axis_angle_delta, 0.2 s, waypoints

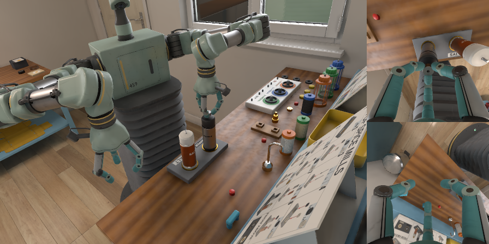R 515 -259 235, 0 0 -100, -43 90 0, 60, tips 0 -38 146, 33 19 146, -33 19 146. L 400 118 194, -2 -1 -100, 59 -81 0, 18, tips 0 17 146, 14 -8 146, -16 -8 146. Base. Camera 1023 -326 680, -73 39 -56, 54 84 -11

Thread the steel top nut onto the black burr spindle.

right position: 0.0 0.0 0.0; rotation: -0.14 0.80 0.58 0.3; gripper: 6.1; thumb: 0.0 0.0 0.0; index: 0.1 -0.1 0.0; middle: 0.0 0.0 0.0
left position: 0.0 -0.1 0.0; rotation: -0.01 0.01 -1.00 38.5; gripper: 0.4; thumb: 0.0 -1.0 -0.5; index: -1.1 0.7 -0.6; middle: 1.5 0.6 -0.7
base: 0.0 0.1 0.0
